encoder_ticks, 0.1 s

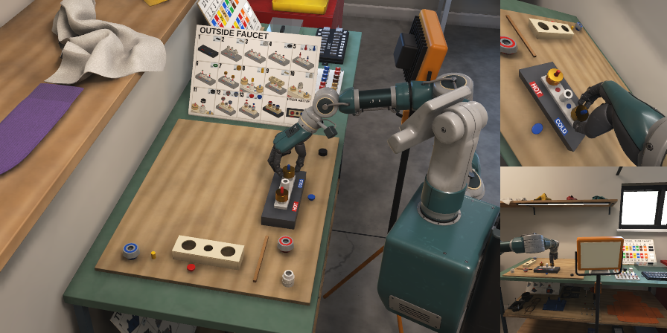R joints 114 73 -122 100 -69 47 153, 530 -293 86, -1 -1 -100, 71 70 -2, 33, tips 15 21 125, 24 70 126, 6 68 125, -10 43 56, -22 42 51. Torso joints 678. Base. Camera -121 940 1152, 42 -67 -60, -85 -53 0
3349,2875,659,3185,1264,2582,3784,33,15,21,125,24,70,126,6,68,125,-10,43,56,-22,42,51,678,0,0,2048

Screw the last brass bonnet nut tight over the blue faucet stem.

3274,2830,734,3075,1439,2714,3435,38,15,18,125,24,74,126,6,72,125,-10,42,58,-21,40,53,677,0,0,2048
